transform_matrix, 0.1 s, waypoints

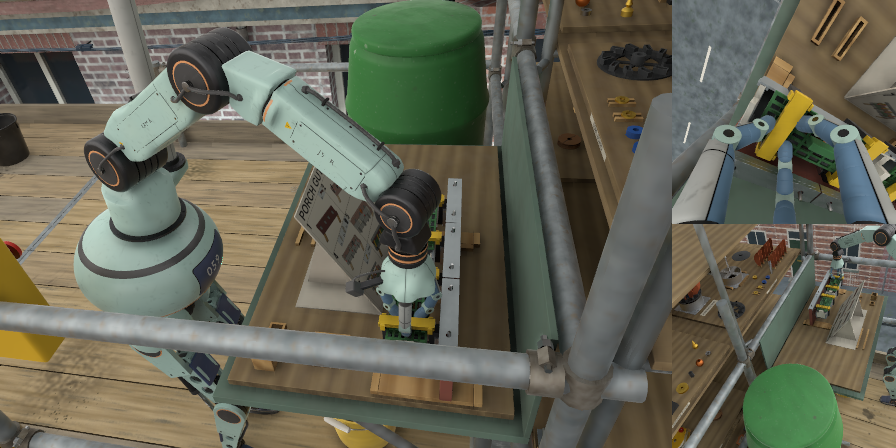R 566 -219 180, -2 -1 -100, 1 100 -1, 27, tips 0 -20 149, 19 13 147, -18 12 146. Base. Camera 620 -771 879, -21 73 -65, 98 18 -11
matrix: -1.000 0.009 -0.016 0.566 0.009 1.000 -0.008 -0.219 0.016 -0.008 -1.000 0.180; gripper: 0.027; thumb: 0.000 -0.020 0.149; index: 0.019 0.013 0.147; middle: -0.018 0.012 0.146
base: 0.000 0.000 0.000

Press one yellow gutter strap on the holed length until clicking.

matrix: -1.000 0.010 -0.012 0.566 0.010 1.000 -0.015 -0.219 0.012 -0.015 -1.000 0.188; gripper: 0.040; thumb: 0.000 -0.029 0.148; index: 0.026 0.016 0.147; middle: -0.026 0.016 0.146
base: 0.000 -0.001 0.000
